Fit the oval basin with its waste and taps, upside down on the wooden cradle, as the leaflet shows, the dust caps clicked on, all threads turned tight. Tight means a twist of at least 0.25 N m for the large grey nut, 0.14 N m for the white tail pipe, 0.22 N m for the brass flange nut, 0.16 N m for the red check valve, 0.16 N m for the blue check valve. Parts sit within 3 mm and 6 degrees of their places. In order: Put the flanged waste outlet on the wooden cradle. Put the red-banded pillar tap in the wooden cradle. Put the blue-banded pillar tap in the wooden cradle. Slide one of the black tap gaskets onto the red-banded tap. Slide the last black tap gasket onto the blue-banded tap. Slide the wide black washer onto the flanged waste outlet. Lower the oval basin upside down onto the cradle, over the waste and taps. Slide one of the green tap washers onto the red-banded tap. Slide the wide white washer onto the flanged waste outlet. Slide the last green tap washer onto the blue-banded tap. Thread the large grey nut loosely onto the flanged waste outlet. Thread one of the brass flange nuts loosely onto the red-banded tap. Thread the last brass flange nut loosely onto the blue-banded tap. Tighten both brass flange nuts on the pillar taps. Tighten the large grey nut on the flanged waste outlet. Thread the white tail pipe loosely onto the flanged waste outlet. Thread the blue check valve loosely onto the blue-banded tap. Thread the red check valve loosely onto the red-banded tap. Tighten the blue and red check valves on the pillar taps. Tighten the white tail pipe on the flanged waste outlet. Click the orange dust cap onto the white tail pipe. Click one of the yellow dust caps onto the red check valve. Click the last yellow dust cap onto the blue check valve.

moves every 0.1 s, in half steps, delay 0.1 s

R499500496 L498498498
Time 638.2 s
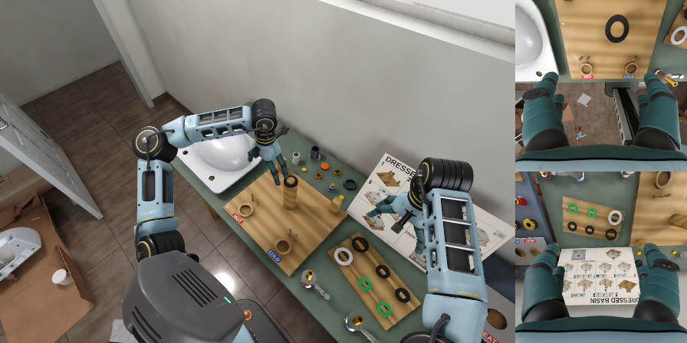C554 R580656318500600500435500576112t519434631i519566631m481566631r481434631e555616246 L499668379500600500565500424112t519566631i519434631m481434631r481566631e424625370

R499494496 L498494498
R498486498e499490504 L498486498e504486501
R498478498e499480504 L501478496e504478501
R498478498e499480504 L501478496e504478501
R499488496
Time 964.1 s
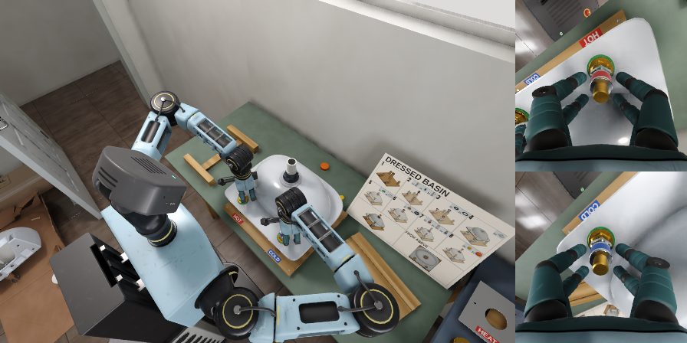C554 R514712339500600500492500600039t518473631i519527631m481527631r481473631e548655271 L477712381500600500482500598039t519528631i519472631m481473631r481527631e417638424

R498498498500504500500r500510500 L496500497500504498500t499489500i500510500m500510500
R499498496t500506500i500494500m500495500r500505500 L496500497500506500500t500494500i500505500m500505500r500495500
R498498498500506500500t500506500i500495500m500495500r500505500 L498498498500506500500t500495500i500505500m500505500r500495500
R498498498500510500500i500495500m500495500r500503500 L498498498500510500500i500502500m500501500r500499500
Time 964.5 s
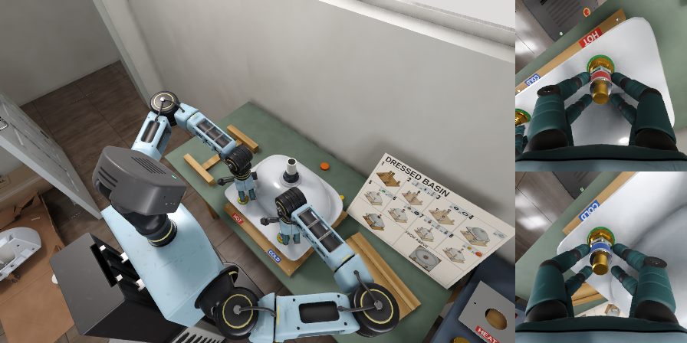C554 R514711339500600500493500600027t518479631i519522631m481522631r481480631e548655271 L477712381500600500484500599025t518520632i519479631m481480631r481522631e417638424

R499498496500520500500t500503499i500496499m500496499r500504499 L499498496500520500500t500490496i500515495m500513495r500487495
R498498490500556500500t500511496i500485495m500486495r500514495 L498500490500558500500t500482492i500526488m500524489r500476489
R495500483500596500500t500517492i500475488m500477489r500523489 L497500481500600500500t500481491i500529486m500525488r500475488
R491500480500626500500i500476489m500481491 L491500476500632500500t500484494i500526489m500513494r500487494
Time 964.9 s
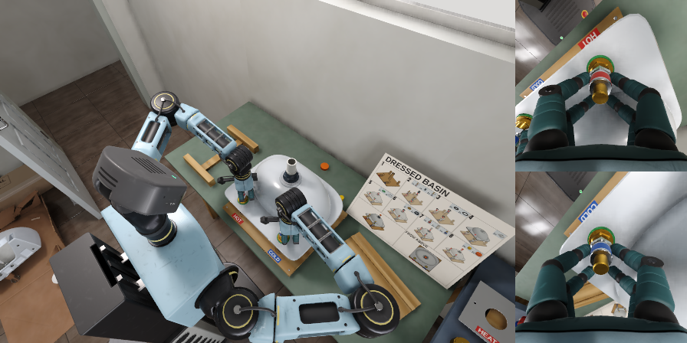C554 R514711338500600500513500599022t518481631i519519631m481512629r481489629e548655270 L477712380500600500504500600021t519517630i519480631m481494626r481507626e417639424

R487498480500638500500t501516494i500477490m500489495r500511495 L488498476500644500500t500487495i500522491m500506498r500494498e506500499
R482498483500642500500t501515495i500479491m500493497r500507497 L483498479500648500500t500488496i500520492m500504499r500496499e500496500
R480498485500644500500t501514496i500480492m500494498r500507498 L478500483500650500500t500489496i500518493m500502499r500498499
R477498490500644500500i500481493r500506498e499502504 L476500488502650500500t500490497i500516494m500501500r500499500
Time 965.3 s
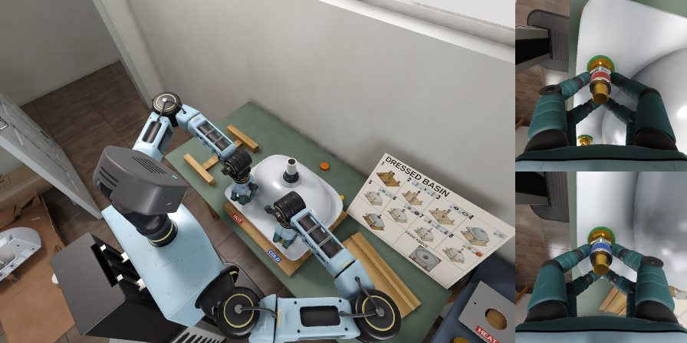C554 R512712335500600500579500561021t519481631i519519631m481507626r481495626e548657268 L476712377500600500576500565021t519518631i519481631m481494626r481507627e418639424

R477498494500644500500t500513496i500482493m500495498r500505498e501498506 L473500494502650500500t500491497i500514495m500499500r500501500
R476498500500644500500t500511496i500484494m500497499r500503499 L474500498500650500500t500491497i500513495
R475500504500644500500t500510497i500487496m500499500r500501500 L473500504500650500500t500492498i500512496m500498501r500502501
R476500509500644500500t500508498i500489497m500502501r500499501 L474500510500650500500
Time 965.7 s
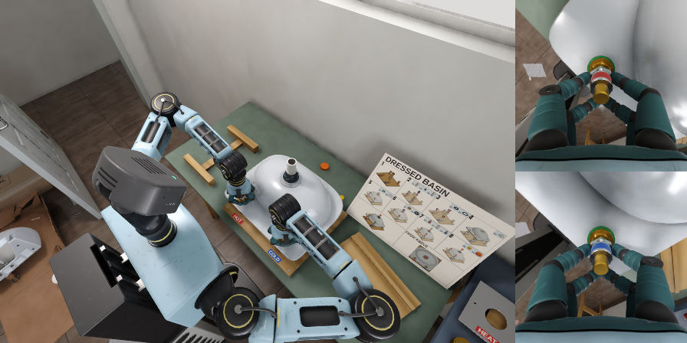C554 R508712334500600500599500483021t518481631i519519631m481507627r481494627e548657270 L472712376500600500599500484022t519519631i519481631m481493627r481508627e415640425

R480500511500644500500t500507498i500490497m500503501r500497501 L478500515500650500500t500491497i500513495m500501500r500499500e471500506
R483500516500644500500t500506498i500491497m500504501r500496501 L481500517502650500500m500501500r500499500
R487500518500644500500t500505498i500493498m500504501r500496501 L485500520502650500500t500491497i500512496m500500499r500500499
R491500521500642500500m500504501r500496501 L490500523502648500500
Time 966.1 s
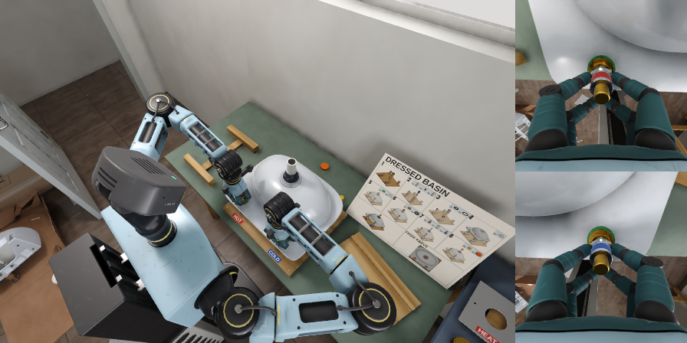C554 R505712336500600500554500416022t518481631i519519631m481510628r481491628e548659274 L468712378501600500552500414022t519519631i519481631m481493627r481508627e410641426

R495500521500642500500t500507498i500491497m500500501r500499500 L496500524500648500500t500492497i501511496m500498500r500502500
R501500522500644500500t500510497i500487495m500495498r500505498e497504520 L502500525500650500500t500490497i501512496m500501500r500499500e484500502
R505500521500644500500t500512496i500482493m500491496r500509496e497500518 L507500523500650500500t500488496i501515494m500503499r500497499
R509500518500644498500i500483494m500492497 L511498520502650500500t500486495i501518493m500507498r500493498
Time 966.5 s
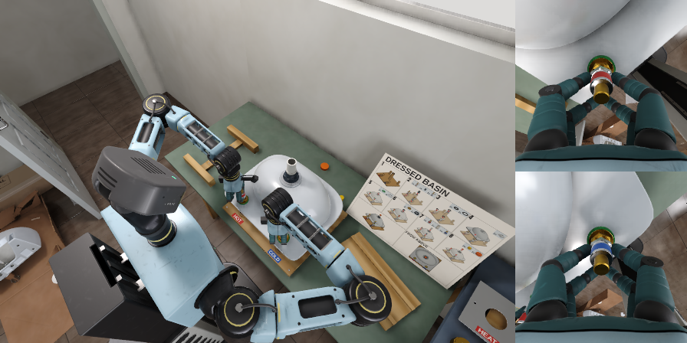C554 R505712340500600500475500403022t518482631i519519631m481510628r481492628e547660277 L468712382500600500469500405022t519519631i519481631m481492627r481509627e407641426

R512498516500642498500t501510497i500484495m500497499r500503499 L516498517502650500500i501518493m500505498r500495498
R516498513500644500500t501509497i500486495m500499500r500501500 L518500513502650500500t499487495i501517493
R519500509500644500500i500487495m500501500r500500501 L521500509500650500500t499488496i501516494m500502499r500498499
R520500503500644500500t500508498i500488496m500502501r500499501 L522500503500650500500t500489496i501515494m500501499r500499499e521500497
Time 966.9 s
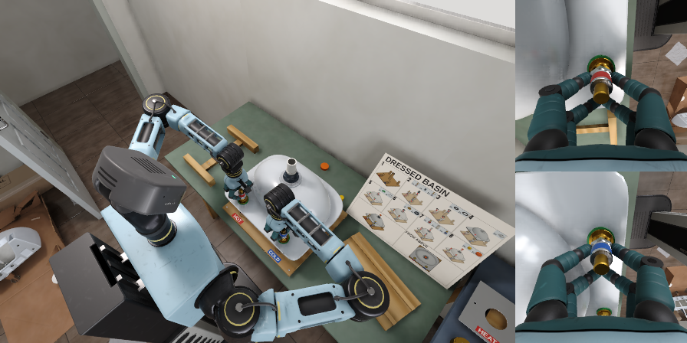C554 R507712343500600500412500453022t518482631i519519631m481508627r481494627e547661278 L471712385500600500407500462021t519519631i519481631m481494627r481507627e409642426

R520500499500642500500t500507498i500489497m500502501r500498501 L522498499500642498500t500490497i501515495r500499500e523496495
R521500495500642500500i500490497m500502501 L515498496500602498500i501515495m500501500r500499500
R519500493500636500500t500506498i500491497r500498500 L507498497500556498500t500489496i501516494m500502499r500498499
R511500492500598498500m500502500r500498500 Li501516494
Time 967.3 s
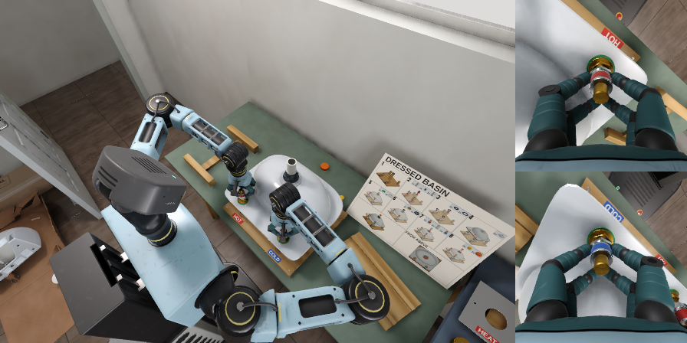C554 R511712343500600500406500533022t518481631i519520631m481510628r481492628e547662276 L474712385500600500406500533022t519519631i519481631m481494627r481508627e411642426

R505498495m500502501 Li501516494
Rt500507498i500490497m500501500
R498498500500506500500t500509498i500488496m500497499r500503499
R498500500t500509497i500486495m500496498 Li501517494
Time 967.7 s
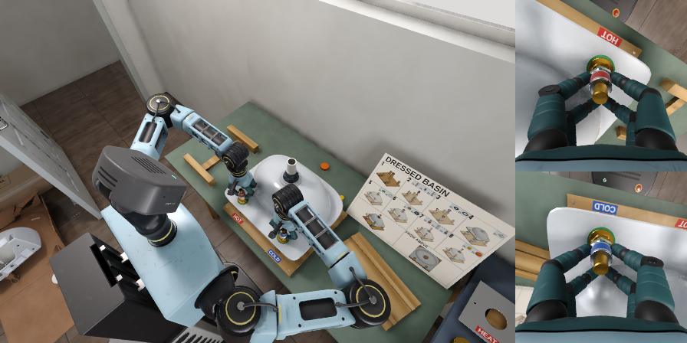C554 R512712343500600500421500562022t518481631i519519631m481511629r481491628e547663275 L474712385501600500408501538022t519518630i519481631m481494626r481508627e411642426

Rr500504499 Li501517494
Ri500488496m500499500r500501500 Li501517494
R498498500500498500500t500504499i500494498 Lt500494498i501509497m500501499
R498498500500496500500t500500501i500501500m500501500r500499500 L498498498500498500500t500501500i500500499m500499500r500499500
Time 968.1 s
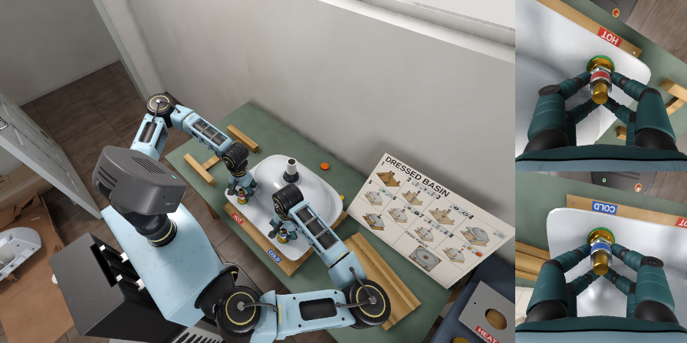C554 R512712343500600500422500562022t518481631i519519631m481509628r481493628e547663275 L474712385501600500408501538022t519518630i519480631m481494626r481508627e411642426

R498498500500494500500t500498500i500502500m500503500r500497500 L498498498500496500500t500502500i500498500m500498500r500502500
Rt500496500i500504500m500505500r500495500 L498500498500494500500t500504500i500496500m500496500r500505500
R494500501500470500500t500492499i500509500m500512502r500486502 L494500499500468500500t500508500i500492500m500488502r500512502
R487500504500426500500t500492500i500507500m500513503r500485503 L486500500500424500500t500508500i500494500m500485503r500514503
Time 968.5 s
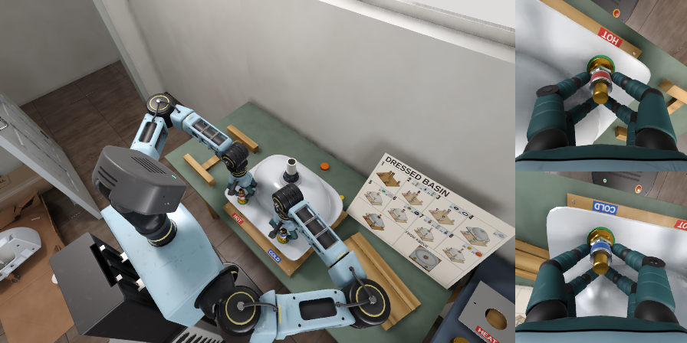C554 R512712343500600500418500558031t518476631i519524631m481514628r481488628e547663275 L474712385501600500405500533031t519523631i519476631m481489627r481512627e411642426

R481500503500384500500t501496500i500503500m500512503r500487503 L480498501500382500500t500504500i500497500m500486503r500513503
R477498503500360500500t501500500m500508502r500491502e500490514 L476498496500358500500m500490502r500509502e482498501
R476498498500352500500e500488512 L477500492500350500500m500494502r500506502e486496500
R475498494500350500500m500503500e501488508 L478500486500348500500e492496499
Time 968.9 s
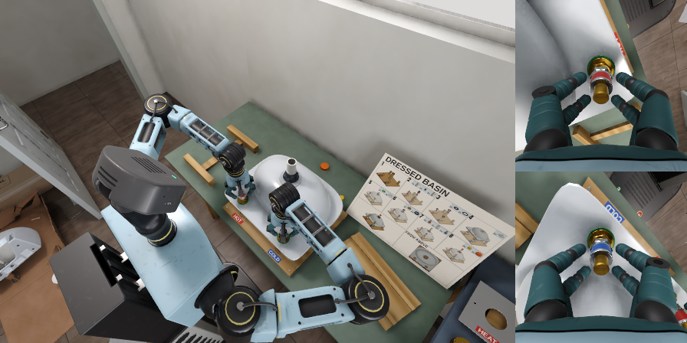C554 R509712344500600500401500489038t519472631i519527631m481525631r481475631e547661278 L471712385500600500408501461039t519527631i519473631m481475630r481525630e408642426

R477500488500350500500 L480500483500348500500m500498501e494498501
R480500485500350500500r500499500 L485498479498348500500e498496500
R483500479500350500500 L489498476498348500500
R488498476500350500500 L494498475500348500500
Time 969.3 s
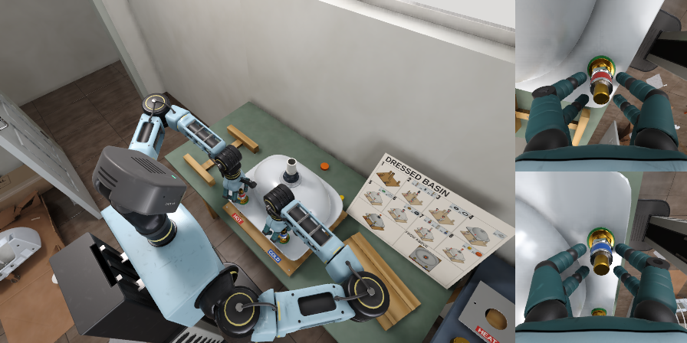C554 R505712342500600500444500417038t519473631i519527631m481527631r481473631e547660278 L468712382500600500471500404038t519527631i519473631m481473631r481527631e408641426

R494498475500350500500 L500500476500348500500
R498498475500350500500 L504500476500348500500e523498497
R504500476500350500500 L510500477500348500500e527494496
R508500477500350500500 L513498480500348500500e529492494
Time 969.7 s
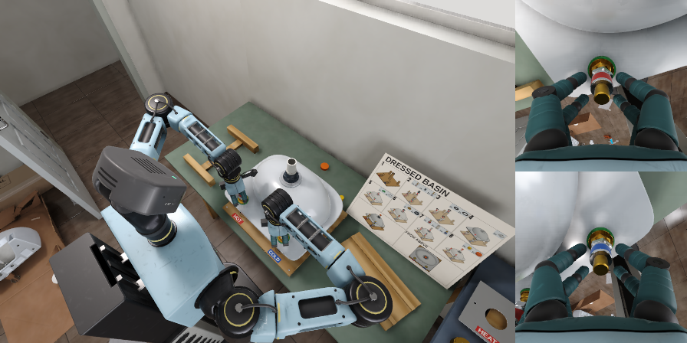C554 R505712338500600500527500404038t519473631i519527631m481527631r481473631e548659275 L469712378500600500555500417038t519527631i519473631m481473631r481527631e411641426

R511500479500350500500 L519500483500348500500e531498495
R515500482500350500500 L520498487500348500500e527494494
R518498487500350500500 L521500493500348500500
R522498491500350500500 L522498499500348498500
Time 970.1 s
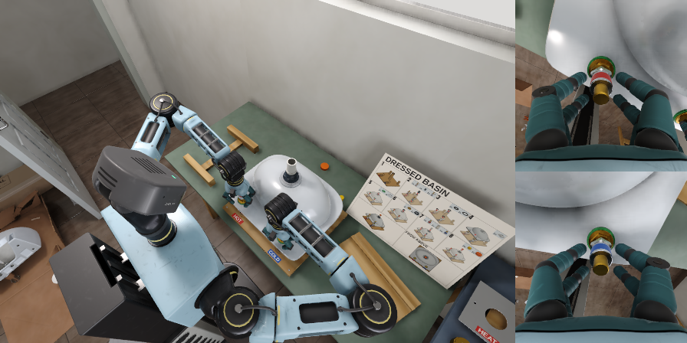C554 R507712335500600500591500459038t519473631i519527631m481527631r481473631e548658270 L472712376500600500599500490038t519527631i519473631m481473631r481527631e416640425

R523498497500350500500 L521500505500348498500
R522500501500350500500e499488492 L521500509500348498500
R521500507500350500500 L518500513498348500500
R519500511500350500500 L514498516498346500500e502494498
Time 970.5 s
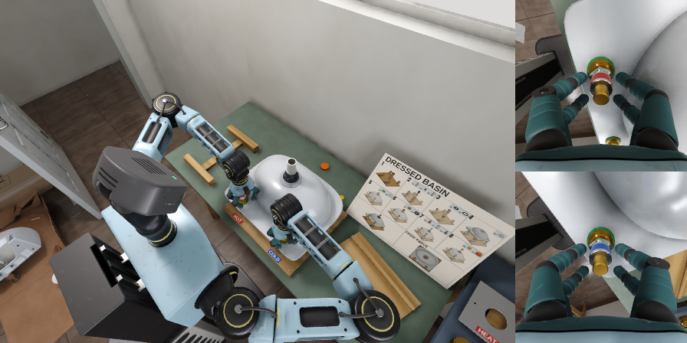C554 R511712335500600500590500543038t519473631i519527631m481527631r481473631e548656268 L476712377500600500571500570038t519527631i519473631m481473631r481527631e418640424

R516498515500350500500 L509498520500348500500e498494500
R511498518500348500500 L505498523500348500500e492492501
R507498517500374500500 L499500520500374500500
R502500510500422498500 L498500512500420500500
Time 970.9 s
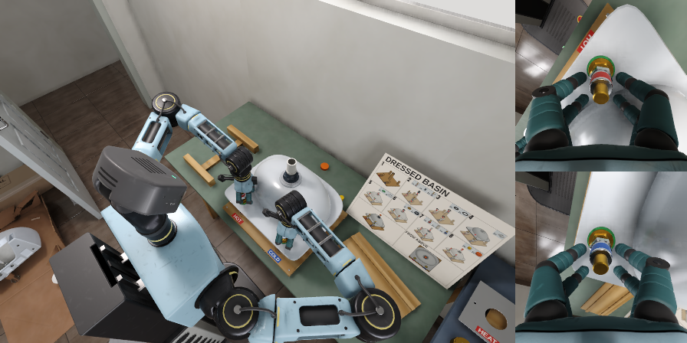C554 R514712338499600500528500596038t519473631i519527631m481527631r481473631e548655269 L477712381500600500494500600038t519527631i519473631m481473631r481527631e417639424

R499500504500464498500
hold
hold
hold
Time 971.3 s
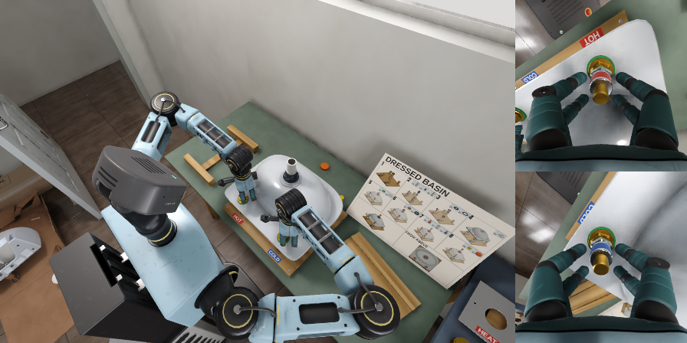C554 R514712338500600500512500599038t519473631i519527631m481527631r481473631e548655270 L477712381500600500478500598038t519527631i519473631m481473631r481527631e417639424

R498498500500502500500t500506500i500494500m500495500r500506500 L498498498500502500500t500495500i500506500m500506500r500494500
R498498500500504500500t500512500i500488500m500489500r500512500 L498498498500504500500t500489500i500512500m500512500r500488500
R498498500500506500500t500511500m500488500 L498498498500506498500t500489500i500512500
R498498498500508500500t500504498i500493498m500494498r500507498 L498498498500508498500t500497499i500506498m500506498r500494498
R498498498500510500500t500513494i500480491m500482492r500519491 L498498498500510500500t500489495i500519492m500517492r500482492
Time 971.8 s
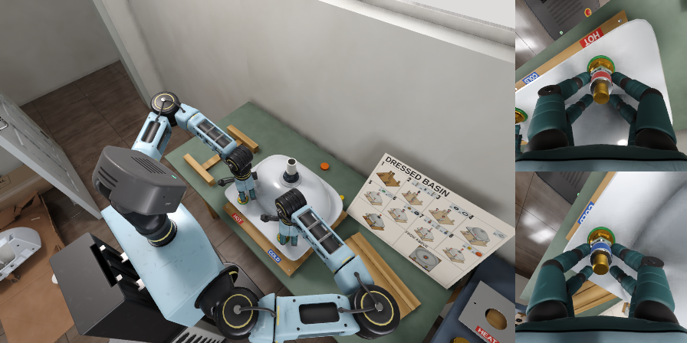C554 R514712338500600500515500599023t519480632i519520632m481517631r481483631e548655270 L477712381500600500480500598023t519520631i519480632m481483631r481517631e416639424

R499500496500522500500t500523488i500466481m500471483r500530482 L499500496500520500500t500478490i500533482m500530483r500470483
R495498491500560500500t500526486i500462476m500469480r500531479 L500498490500554500500t500473486i500540475m500533478r500466477
R492498485500602500500t500526487i500462476m500477485r500522485 L498498484500592500500m500525483r500475483
R487498482500634500500t500528486i500460474m500475484r500524484 L495498479502620500500t499473487i500541474m500526483r500474482
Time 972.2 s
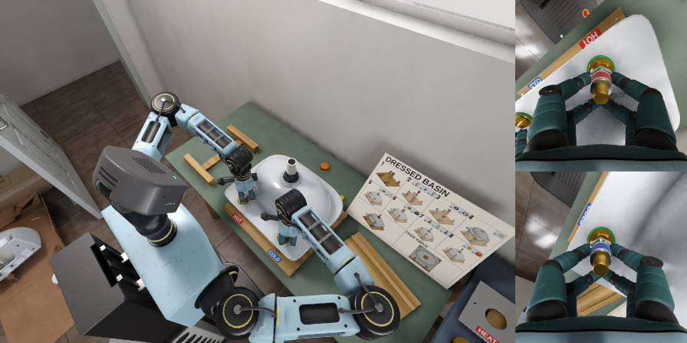C554 R513712337500600500543500591020t519482630i519518630m481506625r481496625e548656269 L477712380500600500507500600020t519518630i519482631m481495626r481505626e417640424

R482498483500648500500 L491498478502632500500e508500499
R478498486500652500500 L487498480500636500500e504498499
R477498490500654500500 L484498483500638500500e500500500
R474498496500654500500 L482498487500638500500e494498501
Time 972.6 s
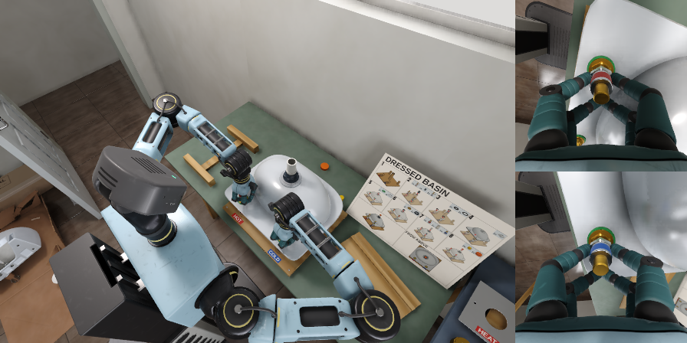C554 R511712335500600500593500538020t519482630i519518630m481505626r481496626e548657268 L476712377500600500568500574020t518518630i519482631m481495626r481505626e418640424

R475498502500654500500e499502518 L479498491502638500500
R477498507500654500500e499504522 L479498495502638500500
R478498511502654500500e499502522 L478498499500638500500
R481498515502654500500 L477498503500636500500
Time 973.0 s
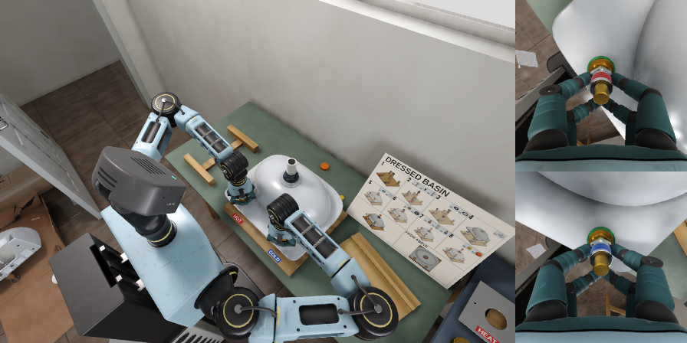C554 R507712335500600499588500452020t519482630i519518630m481505626r481496626e548658271 L473713376500600500600500503020t518518630i519482631m481495626r481505626e416640425

R485498520500654500500 L479498507500636500500
R490498523500654500500 L480498511502638500500
R494498523500654498500 L484498514500638500500
R500498524500654498500 L487498518500638500500
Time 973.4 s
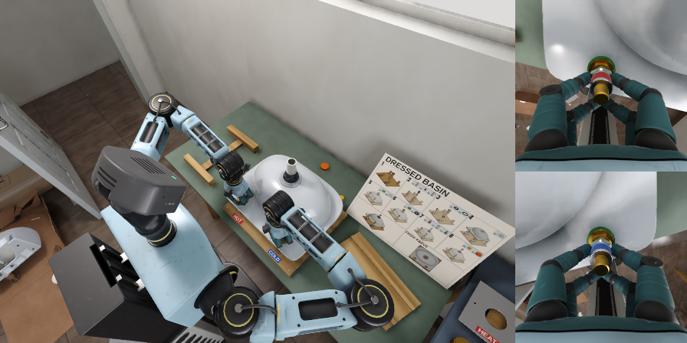C554 R505712338499600500519500402020t519482630i519518631m481505626r481496626e548660276 L469713377500600500572500431020t518518630i519482631m481495626r481505626e412641426

R505498523500654498500 L491498519500636500500e475498504
R511498520500654500500e498504512 L495498519500638498500
R513498518500648500500e498500510 L499498520500632498500
R514498512500620500500 L502498516502608498500
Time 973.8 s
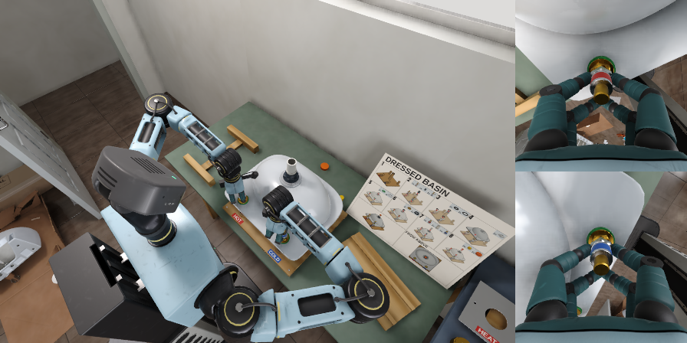C554 R506712342500600500436499424020t519482630i519518631m481505626r481496626e547661278 L468713380500600500501500400020t518518630i519482631m481495626r481505626e409641426

R511498508500584498500 L502498512502578500500
R506498503500548498500 L501498506502546500500
hold
hold
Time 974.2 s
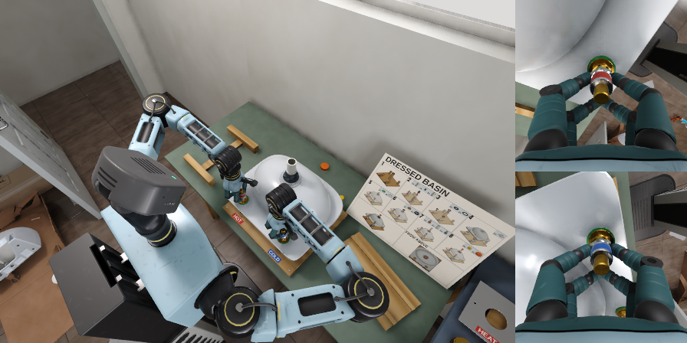C554 R507713343500600500408500461020t518482630i519518631m481505626r481496626e547661278 L468713382500600500459500409020t519518630i519482631m481495626r481505626e408641426

hold
hold
R502498500500520500500 Lt500479491i499532482m500520487r500479487
R504498501500538500500 Lt500493498i500512496m500507496r500493496
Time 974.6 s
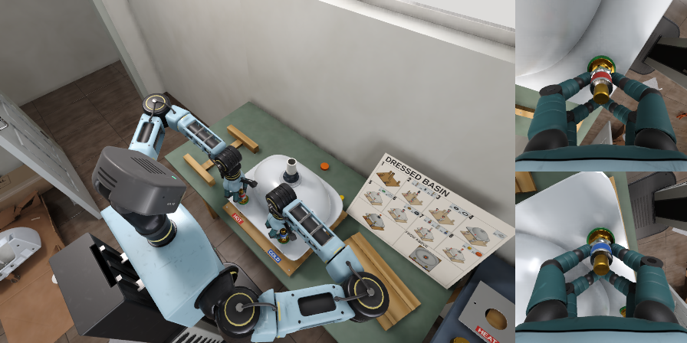C554 R507713343500600500407500463020t518482630i519518631m481505626r481496626e547661278 L468713382500600501458501409020t519518630i519482631m481495626r481505626e408641426

R504498501500538500500 Lt500501500i500499500m500499500r500501500
Lt500503500i500497500m500497500r500503500
Lt500504500i500495500m500495500r500504500
Rt501527487i499459473m500475483r500525483 Lt499509501i500492500m500485503r500514503
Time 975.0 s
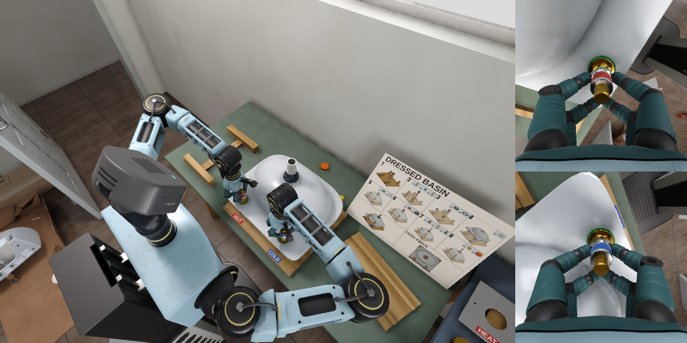C554 R508713343500600500402500479020t518482630i519518631m481505626r481496626e547661278 L468713382500600501458501409026t519521630i519479631m481493627r481508627e408641426

Lm500484503r500516503
Lt499503500i500496500m500486503r500514503
Lt500499500m500491502r500509502
L498496500
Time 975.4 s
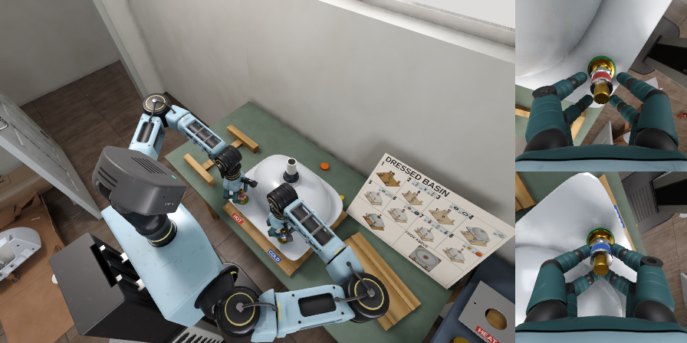C554 R508713343500600500402500479020t518482630i519518631m481506626r481496626e547661278 L468713382500600501457501410039t518528631i519473631m481477630r481523630e408641426

L498476500m500497501r500503501
L500450500500498500500t500501500i500499500m500497500r500503500
L510418502498486500500m500497500
Ri499459473 L520396503500468500500r500502500
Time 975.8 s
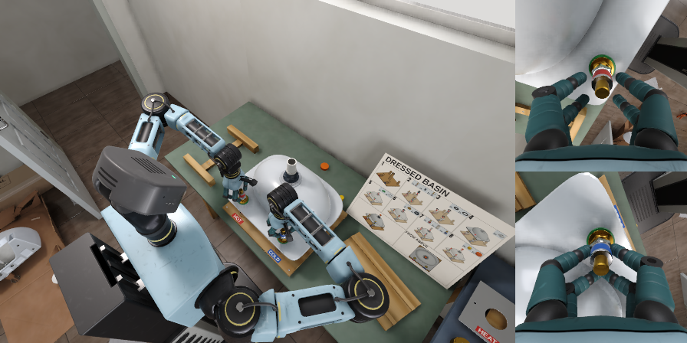C554 R508713343500600500402500479020t518482630i519518631m481506626r481496626e547661278 L468708383500600500458501409039t519528631i519472631m481473631r481527631e407639426

Ri498459473 L528398502500436500500
Ri498459473 L534410501500406500500e522452485
Ri498459473 L542428502498386500500e529452482
Ri498459473 L548436503498378500500
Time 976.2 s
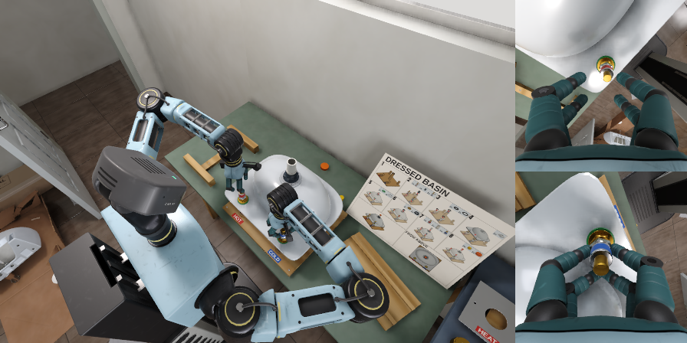C554 R508713343500600500402500479020t518482630i519518631m481506626r481496626e547661278 L473692383500600500495500400040t519528631i519472631m481472631r481528631e409631424

Ri498459473 L550442506500376500500
Ri498459473 L552444506500376500500
Ri498459473 L552444506500376500500
Ri498459473 L550444506500376500500e534458473
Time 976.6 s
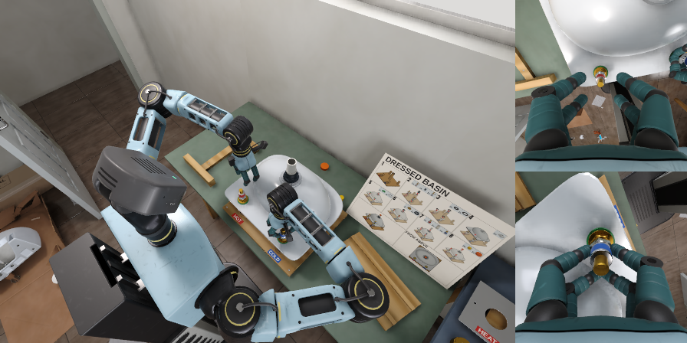C554 R508713343500600500402500479020t518482630i519518631m481506626r481496626e547661278 L482682384500600500562500422040t519528631i519472631m481472631r481528631e416625420

Ri498459473 L550444506500376500500e535456469
Ri498459473 L550446506500374498500e533456467
Ri497459473 L552446506500374498500e536458465
Ri497459473 L552446506500376498500
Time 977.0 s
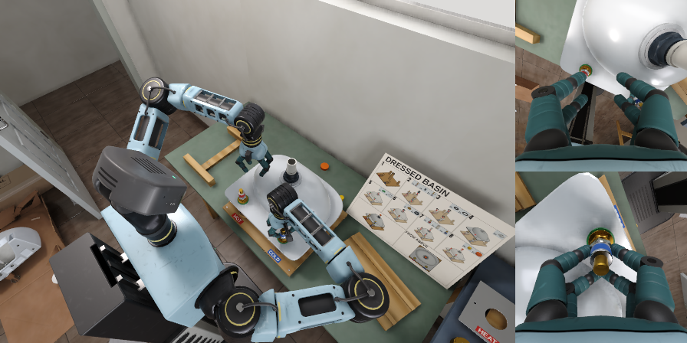C554 R508713343500600500402500479020t518482630i519518631m481506626r481496626e547661278 L491673385500600500598500483040t519528631i519472631m481472631r481528631e421617415

Ri497459473 L550446506500376500500
Ri497459473 L550448506500376500500
Ri497459473 L550460506500376500500
Ri497459472 L552472506502376498500
